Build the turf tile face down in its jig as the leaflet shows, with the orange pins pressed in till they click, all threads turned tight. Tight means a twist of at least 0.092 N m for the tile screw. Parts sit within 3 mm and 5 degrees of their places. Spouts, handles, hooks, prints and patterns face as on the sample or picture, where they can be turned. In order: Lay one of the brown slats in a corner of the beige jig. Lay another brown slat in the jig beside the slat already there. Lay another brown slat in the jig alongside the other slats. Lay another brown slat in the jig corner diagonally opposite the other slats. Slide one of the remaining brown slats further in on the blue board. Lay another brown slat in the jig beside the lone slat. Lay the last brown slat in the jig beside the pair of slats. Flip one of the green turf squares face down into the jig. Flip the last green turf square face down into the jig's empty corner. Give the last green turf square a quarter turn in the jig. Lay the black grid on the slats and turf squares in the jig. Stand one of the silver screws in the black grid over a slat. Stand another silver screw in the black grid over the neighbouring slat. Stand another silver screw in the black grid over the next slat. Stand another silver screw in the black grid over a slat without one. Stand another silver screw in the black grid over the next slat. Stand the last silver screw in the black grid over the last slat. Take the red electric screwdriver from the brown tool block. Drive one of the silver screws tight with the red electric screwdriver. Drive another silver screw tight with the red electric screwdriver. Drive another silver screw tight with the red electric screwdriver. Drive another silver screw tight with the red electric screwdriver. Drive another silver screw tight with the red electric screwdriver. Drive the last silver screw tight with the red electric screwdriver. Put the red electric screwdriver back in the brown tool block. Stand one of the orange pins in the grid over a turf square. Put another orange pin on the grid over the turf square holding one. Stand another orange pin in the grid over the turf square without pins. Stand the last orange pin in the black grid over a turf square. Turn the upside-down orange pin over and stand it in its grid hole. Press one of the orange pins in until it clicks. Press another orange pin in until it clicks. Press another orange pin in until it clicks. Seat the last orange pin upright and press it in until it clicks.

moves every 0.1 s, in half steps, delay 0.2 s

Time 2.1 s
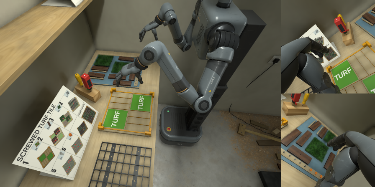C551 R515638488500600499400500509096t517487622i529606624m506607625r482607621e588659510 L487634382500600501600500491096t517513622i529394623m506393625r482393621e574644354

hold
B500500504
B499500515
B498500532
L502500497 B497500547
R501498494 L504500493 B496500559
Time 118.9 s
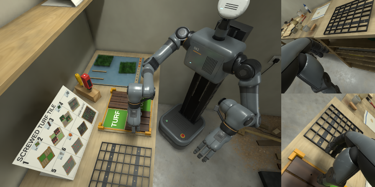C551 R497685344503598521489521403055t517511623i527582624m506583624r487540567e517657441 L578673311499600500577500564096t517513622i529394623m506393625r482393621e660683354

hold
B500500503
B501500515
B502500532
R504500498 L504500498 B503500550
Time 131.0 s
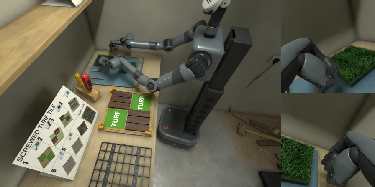C551 R429700544454588491415459533000t523543581i523547624m506544575r487540567e560673528 L421698498480584551584542464000t535456585i522465618m506456575r487460567e523674411

hold
hold
Lt495505496i501484507
Lt494506504i502477509m500500505
Lt494513521i504456510m500496522
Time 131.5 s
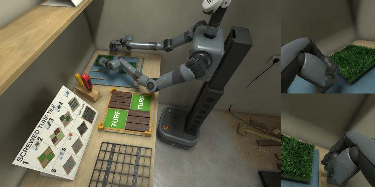C551 R429701544453588492415458534000t523543581i523547624m506544575r487540567e559673528 L421700498480583551584542465000t535456585i522465618m506456575r487460567e523674410

Lt493534536i506437508m500473543
Lt489559532i506435499m500449543
Lt491551517i504460494m500442527
Lt491531502m500465508
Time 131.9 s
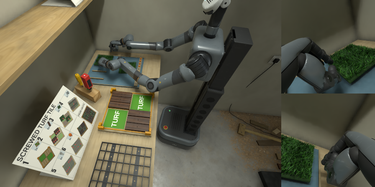C551 R429701544453588492415458533000t523543581i523547624m506544575r487540567e559673528 L421700498480583551584542465025t530474613i526421629m506445609r487460567e523674411

Lm500481500
Lt496501500i500499500m500493499
hold
Lt518486503i501494497m500494499r500500501
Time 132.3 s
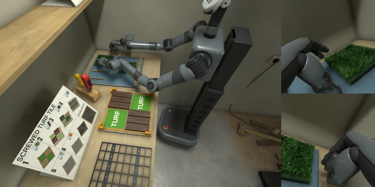C551 R429701544453588492415458534000t523543581i523547624m506544575r487540567e559673528 L421700498480583551584542465096t521516621i529392623m506396625r487460567e523674411

Lt549457497i502481490m500486497r500499518
Lt559428479i503474483m500469489r498469548
Lt537410459i503472477m500462481r494418543
Lt499421456m500470481r491400512
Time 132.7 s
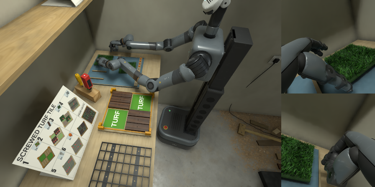C551 R429701544453588492415458534000t523543581i523547624m506544575r487540567e559673528 L421700498480583551584542465094t552493623i531380617m506385623r487461577e523674411

Lt479449471m500485488r493423483
Lt482478489i500496496m500494494
Lt491497502i499511510m500507506r499493494
Lt493514510i496540525m500547522r503526516
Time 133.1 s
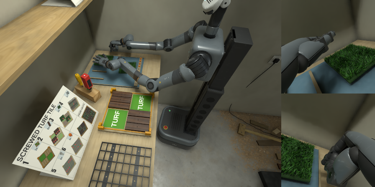C551 R429701544453588492415458534000t523543581i523547624m506544575r487540567e559673528 L421700498480583551584542465035t572407578i533360600m506350604r479366606e523674411

Lt485529513i492573527m500592506r507577515
Lt473541507i492581513m500595468r508597478
Lt468541497i494559500m500561454r506573452
Lt474530493i498528495r502530457
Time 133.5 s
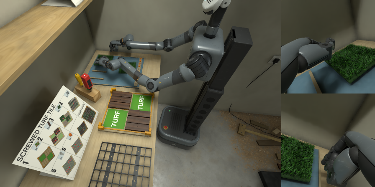C551 R429701544453588492415458534000t523543581i523547624m506544575r487540567e559673528 L421700498480583551584542465000t555418587i527410628m506418622r483409619e523674411

Lt485517495
Lt490505493i500498501m500501494r500501494
Lt491504495i501490504m500500496r500500495
Lt491504494
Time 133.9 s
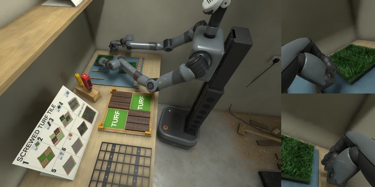C551 R429701544453588492415458534000t523543581i523547624m506544575r487540567e559673528 L421700498480583551584542465000t534454587i523462620m506456579r487460571e523674411

Lt491505496
Lt492504494i501487505
Lt492505495i501486506
Lt493505496i501485506
Lt494505495i501484506
hold
Li501483507
Lt494505495
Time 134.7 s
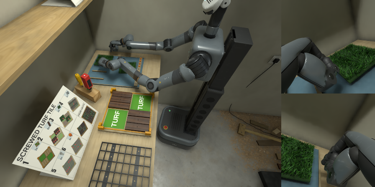C551 R429701544453588492415458534000t523543581i523547624m506544575r487540567e559673528 L421700498480583551584542465000t534456585i523465619m506456575r487460567e523674411

Lt494504496
Lt495505495
Lt495505496i501482507
Lt494506504i502472510m500500505
Lt495511522i504458507m500496522
Lt496532539i504455501m500473542
Lt491552532i504455495m500448544
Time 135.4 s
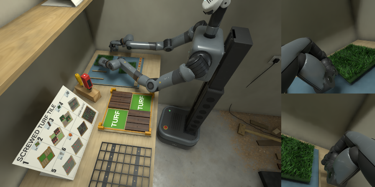C551 R429701544453588492415458534000t523543581i523547624m506544575r487540567e559673528 L421700498480583551584542465000t530461585i524444626m506457578r487460567e523674411

Lt490547516m500441526
Lt492528502i502481495m500465508
Lt496509498m500481499
Li500497499
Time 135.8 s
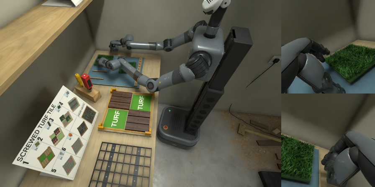C551 R429701544453588492415458534000t523543581i523547624m506544575r487540567e559673528 L421700498480583551584542465093t521510623i529397624m506404626r487460567e523674411

Lt499500500
Lt500499500
Lt519486503i501493497m500496500r500500502
Lt549458496i502483491m500486497r500499518
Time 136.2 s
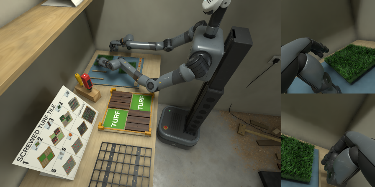C551 R429701544453588492415458534000t523543581i523547624m506544575r487540567e559673528 L421700498480583551584542465096t519514621i529392623m506393624r487460567e523674411

Lt559428479i504469478m500469489r498470548
Lt536411459i503471477m500462481r494419544
Lt499420456m500470481r491400513
Lt480450470i501494493m500486489r493426487
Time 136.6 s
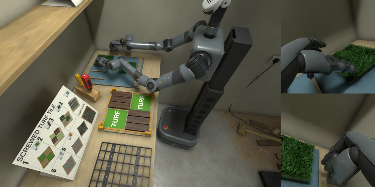C551 R429701544453588492415458534000t523543581i523547624m506544575r487540567e559673528 L421700498480583551584542465078t575465613i532369609m506371619r487451602e523674411

Lt485480489m500494494
Lt492498502i499512511m500507506r500496496
Lt493513510i496539525m500547522r503527515
Lt485527513i493571525m500592505r507576509
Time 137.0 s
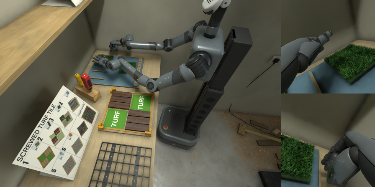C551 R429701544453588492415458534000t523543581i523547624m506544575r487540567e559673528 L421700498480583551584542465030t565401576i533361601m506349603r479361602e523674411

Lt474540507i493574512m500595467r508591478
Lt466543496i495551501m500560454r505569453
Lt475530493
Lt485517496i499508498m500503490
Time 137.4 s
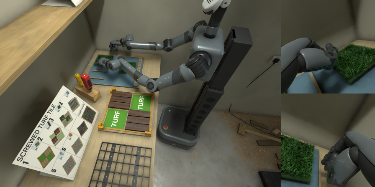C551 R429701544453588492415458534000t523543581i523547624m506544575r487540567e559673528 L421700498480583551584542465000t545431588i525435628m506448599r486447602e523674411

Lt493504496m500501494r500501493
Lt498502499r500500495
Lt499502499r500499496
Lt499501499i500502500
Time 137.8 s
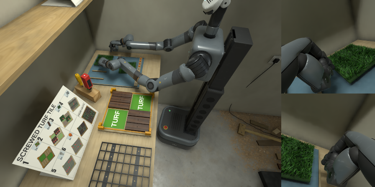C551 R429701544453588492415458534000t523543581i523547624m506544575r487540567e559673528 L421700498480583551584542465000t525455583i524449625m506456577r487460570e523674411

Lt498500498i500504499
hold
hold
hold
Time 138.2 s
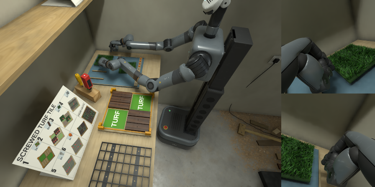C551 R429701544453588492415458534000t523543581i523547624m506544575r487540567e559673528 L421700498480583551584542465000t524456581i524451624m506456575r487460567e523674411

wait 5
R503510499 L502512501501500503500
R504522498 L502522501
R502532497 L501530503
R500532496e502502497 L501528505
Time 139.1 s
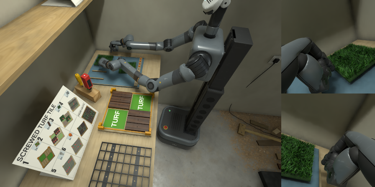C551 R429702544453588492415458533000t523543581i523547624m506544575r487540567e560673528 L421700498479583552583543465000t523456580i524452624m506456575r487460567e523674411

R502526497e502500504 L501524503
R501518498e502500504 L501516503
R501510494 L501508505
R499502490 L501502510
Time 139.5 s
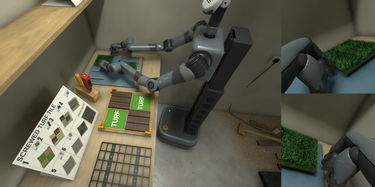C551 R429708543453588492415458533000t523543581i523547624m506544575r487540567e560673527 L421707499479583552583543465000t523456580i524452624m506456575r487460567e524675412

R499500490500502500500 L501500510
R499500490 L502500508
R500500493 L500500507
R500500493i500501500
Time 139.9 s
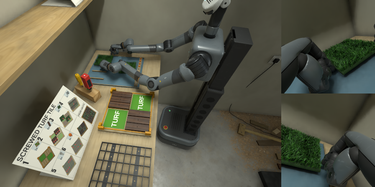C551 R429709541453588492416458534000t523543581i523547624m506544575r487540567e560674527 L422708500479583552583543465000t523456580i523453624m506456575r487460567e524675414

L501500505
hold
Ri500501501
Li500498501
R499496495 L503498506
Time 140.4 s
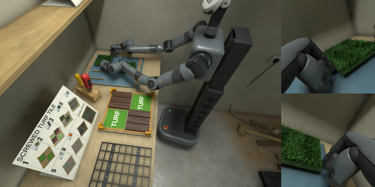C551 R429709541453588492416458534000t523543581i523547624m506544575r487540567e560674526 L421708501479583552583543465000t523456580i523454623m506456575r487460567e524674415

R498484492i500499500 L502484504
R498468487 L503466499i500497501
R498442483499498502500 L501440494
R499422478 L501422491
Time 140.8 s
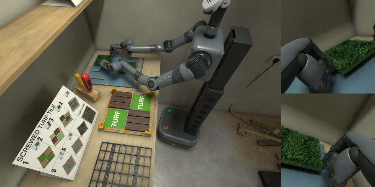C551 R429707541453588492416459535000t524544581i524549624m506544575r487540567e560674526 L421706500479583551583543465000t523456580i523454623m506456575r487460567e524674414

R499412478i500498499e495486513 L502412489
R497412477i500498499e490482513 L502412489
R497412477i500497499 L502412489i500497501
R498412476 L503412488
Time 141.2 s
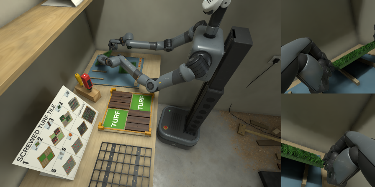C551 R429694538453588492416458534000t524544581i524548624m506544575r487540567e560673528 L421692498479583551583543465000t523456580i523454624m506456575r487460567e522674410

R497412473 L500410484
R496412470i500499500 L501412482
R497412468 L499412481
R497412468 L499412481
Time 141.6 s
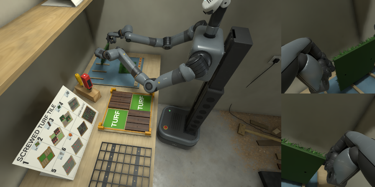C551 R428673534453588492416458534000t523544581i523547624m506544575r487540567e557669530 L421672493479583551583543465000t523456580i523453624m506456575r487460567e519670406

R496414467 L501414482e477466484
R497418468 L501416482
R497434473 L502434485
R498454480 L502454492
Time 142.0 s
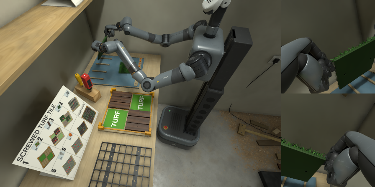C551 R427658530453588492416458535000t523544581i523547624m506544575r487540567e552662529 L420656489479583551583543465000t523456580i523453624m506456575r487460567e514664403

R498476487 L503476499
hold
L503496506
hold
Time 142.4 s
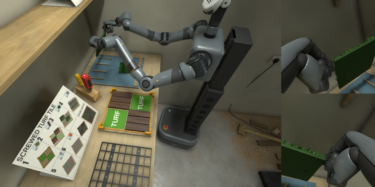C551 R427647527453588492416458535000t523544581i523547624m506544575r487540567e549658528 L420646485479583551583543465000t523456580i523453624m506456575r487460567e512660401

Li500497501
hold
B499500499
B494500498
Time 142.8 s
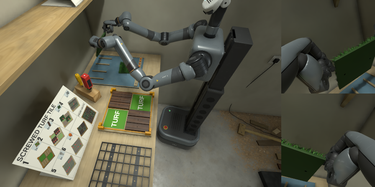C551 R427647527453588492416458535000t523544581i523547624m506544575r487540567e549658528 L420646485479583551583543465000t523456580i523453624m506456575r487460567e512660401

B484500495
B473500491
B462501486
B453501483
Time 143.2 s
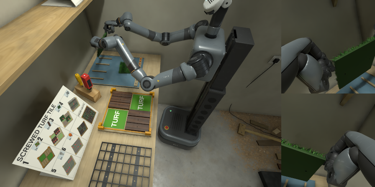C551 R430649527453588492416459535000t523544581i523547624m506544575r487540567e552658527 L423647486480584551583542464000t523456580i523453624m506456575r487460567e515660401

B446501482
B440501482
B436501480
R500500493 L501500505 B434501479
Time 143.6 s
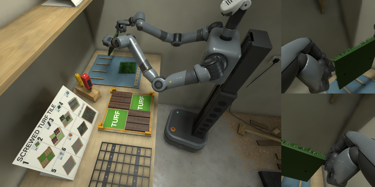C551 R456647529452588495418458540000t523544581i523547624m506544575r487540567e574658524 L447646488482583552581543460000t523456580i523453624m506456575r487460567e531660399

B433501478
B434501478
B437501479
B442501481
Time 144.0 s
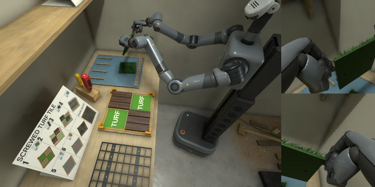C551 R489648529452588498421458545000t523544581i523547624m506544575r487540567e606658517 L477646489485583553578543455000t523456580i523453624m506456575r487460567e555660395

R493500492 L501502503 B448501483
L500502504i500496501 B456501486
B466501490
B476500494
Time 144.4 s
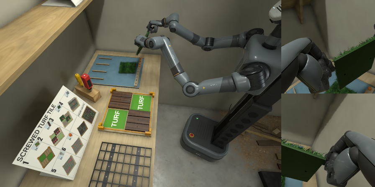C551 R517647528452588501424458549000t523544581i523547624m506544575r487540567e635658509 L503646489488583554575543450000t523456580i523453624m506456575r487460567e576660390

B487500497
B496500500
B500500502
Li500495502 B501500505
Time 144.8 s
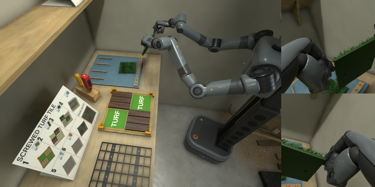C551 R527647526452588502425458550000t523544581i523547624m506544575r487540567e647658504 L513646487489583554575543449000t523456581i523453624m506456575r487460567e585660387

B500500508
B500500511
Li500496501 B500500513
B500500515
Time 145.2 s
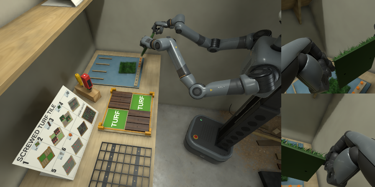C551 R525648524452588501424458549000t523544581i523547624m506544575r487540567e645658504 L510646485488583554575543450000t523456580i524453624m506456575r487460567e586660386

Ri500498499 B500500516
B500500516
B500500516
Ri500500499 Li500495501 B500500516
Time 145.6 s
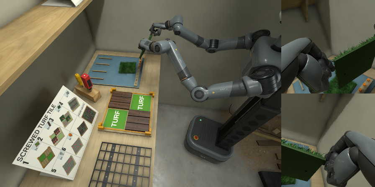C551 R520648516452588499422458546000t523544581i523547624m506544575r487540567e642658502 L507646477486583553578543454000t523456581i523453624m506456575r487460567e587660381

B500500516
B500500515
Ri500501500 B500500514
B500500512
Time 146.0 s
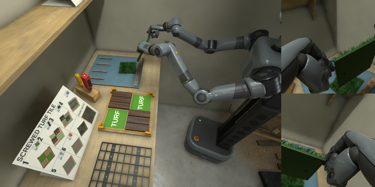C551 R515647508452588496420458542000t523543581i523547624m506544575r487540567e637658499 L504646467483583553580543458000t523456581i523453624m506456575r487460567e588660376

Li500495501 B500500509
Ri500501500 Li500494501 B500500507
Ri500502500 B500500504
hold
